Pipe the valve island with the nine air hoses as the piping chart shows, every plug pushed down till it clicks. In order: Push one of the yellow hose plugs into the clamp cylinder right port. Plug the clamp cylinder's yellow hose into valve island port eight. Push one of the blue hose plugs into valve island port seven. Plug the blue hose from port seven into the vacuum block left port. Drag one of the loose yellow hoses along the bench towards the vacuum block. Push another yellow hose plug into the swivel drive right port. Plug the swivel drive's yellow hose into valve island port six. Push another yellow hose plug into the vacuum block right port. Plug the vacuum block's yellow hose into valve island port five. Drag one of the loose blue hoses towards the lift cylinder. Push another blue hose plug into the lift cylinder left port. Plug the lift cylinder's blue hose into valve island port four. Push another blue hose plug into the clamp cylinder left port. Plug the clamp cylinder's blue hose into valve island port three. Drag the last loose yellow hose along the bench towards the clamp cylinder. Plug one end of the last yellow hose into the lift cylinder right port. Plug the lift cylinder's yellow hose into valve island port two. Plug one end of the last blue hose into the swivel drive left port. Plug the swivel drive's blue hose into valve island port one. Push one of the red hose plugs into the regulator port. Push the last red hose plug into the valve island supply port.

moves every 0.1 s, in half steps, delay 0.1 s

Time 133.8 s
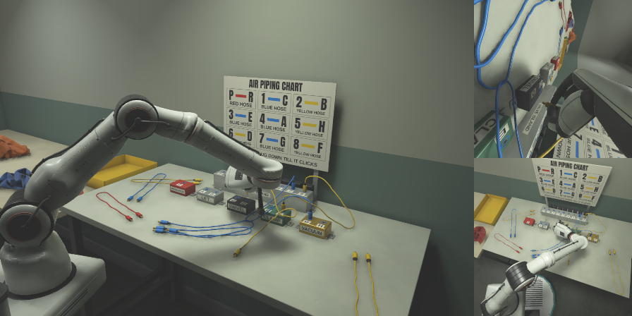C518 R514628561532549581407500536000t528551655i526579657m509564588r485561579l469560572e440544469

hold
hold
R499510496499500493500
R498522494498500488500
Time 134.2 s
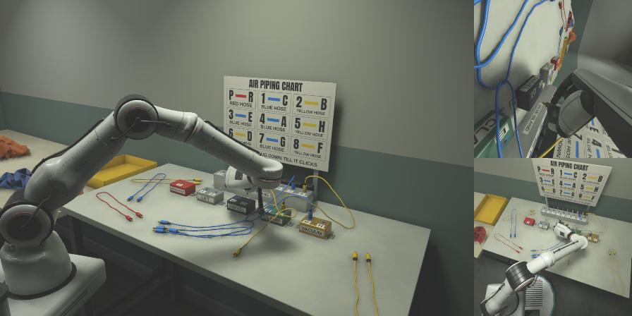C518 R514629561533548581407502536000t527551655i526579657m509564589r485561579l469560572e439543469

R496524495
R497518497t500509496i501491495
R499516498t500508496i501492495
R499514498i501493496
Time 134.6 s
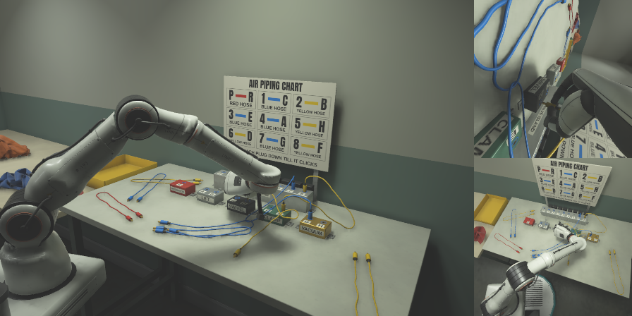C518 R514634561534548581407505536000t527551654i526579657m509564589r485561579l469560572e440544469

R497510500t501507497
R496508498
R496506498
Rt501509496i502491495
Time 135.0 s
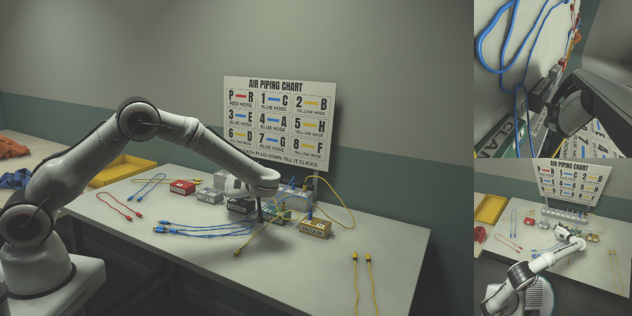C518 R514636561534548581407505536000t527551654i526579657m509564589r485561579l469560572e441545470

Rt501511495i502490494
Rt501512495i502488494
Rt502514494i503487493
Rt502515493i503485492
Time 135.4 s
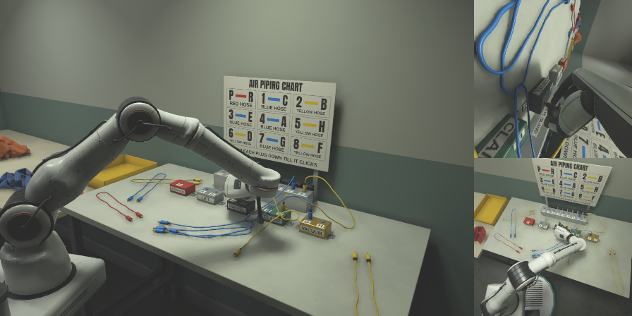C518 R514636561534548581407505536000t526552654i526579657m509564589r485561579l469560572e441545470

Rt502516492i503484491
R499500498
hold
hold
R499506498
